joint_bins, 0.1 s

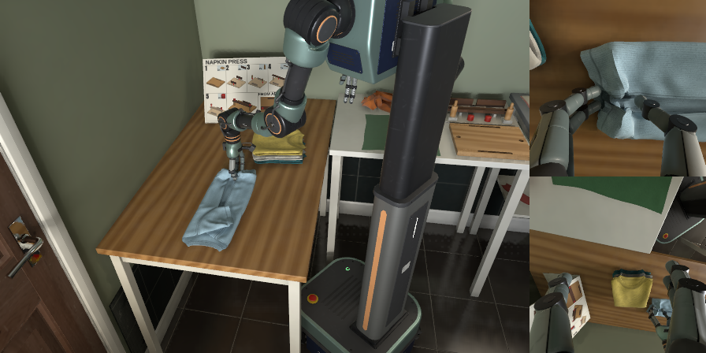R joints -17 23 130 27 -99 -124, 350 -267 1031, 17 11 -98, -77 64 -6, 126, tips 0 -75 146, 12 74 147, -12 74 146. L joints 15 -3 58 -2 -73 -53, 479 208 812, 1 -1 -100, -58 81 -2, 47, tips 0 32 145, 12 -31 147, -12 -32 147. Torso joints 919. Base. Camera -578 935 1740, 62 -51 -60, -66 -75 -5

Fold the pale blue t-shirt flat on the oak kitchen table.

128 128 128 128 128 128 255 128 128 128 128 128 128 128 128 128 129 128 124 128 130 128 93 128 128 128 128 128 128 128 128 128 128 128 128 128
